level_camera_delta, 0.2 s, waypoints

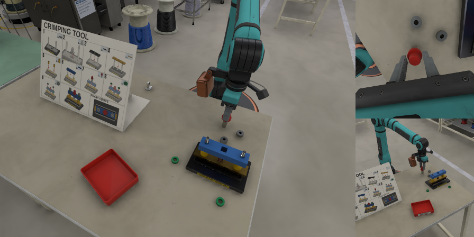R 190 496 496, 1 100 0, -44 0 -90, 36. Base. Camera 564, 2 73 69, 100 -3 0

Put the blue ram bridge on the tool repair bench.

R499483499 B500500500
